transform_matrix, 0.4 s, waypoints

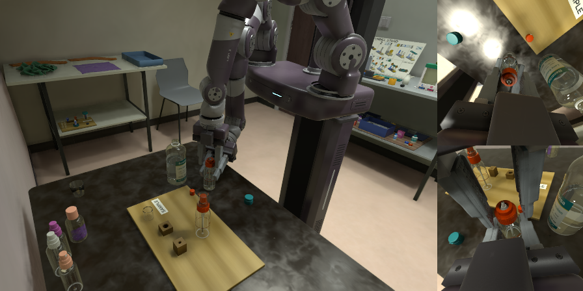R 388 97 55, 68 59 -43, 66 -75 1, 36. L 387 95 100, 0 -1 -100, 74 -67 1, 41. Base. Camera 673 730 537, -39 -79 -48, -91 42 4
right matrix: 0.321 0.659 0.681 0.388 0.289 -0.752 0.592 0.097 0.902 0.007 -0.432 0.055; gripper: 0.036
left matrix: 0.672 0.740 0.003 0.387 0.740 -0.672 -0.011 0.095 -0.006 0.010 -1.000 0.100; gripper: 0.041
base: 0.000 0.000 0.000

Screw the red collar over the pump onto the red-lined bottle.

right matrix: 0.320 0.658 0.682 0.388 0.291 -0.753 0.591 0.097 0.902 0.009 -0.432 0.055; gripper: 0.028
left matrix: 0.673 0.740 0.002 0.387 0.740 -0.673 -0.011 0.096 -0.007 0.009 -1.000 0.100; gripper: 0.007
